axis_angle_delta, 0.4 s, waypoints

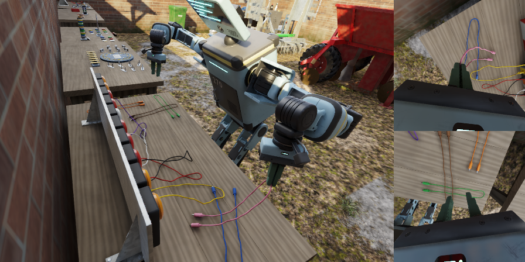R 380 -324 226, 8 2 -100, 42 -91 2, 32. L 367 629 248, 10 12 -99, 77 -64 0, 3. Base. Camera 785 871 686, -43 -70 -57, -88 47 9

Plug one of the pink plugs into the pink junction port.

right position: 0.0 0.0 0.0; rotation: 0.36 -0.69 -0.63 0.8
left position: 1.3 -3.2 7.2; rotation: 0.44 -0.55 -0.71 10.7; gripper: 0.0
base: 0.0 0.0 0.0
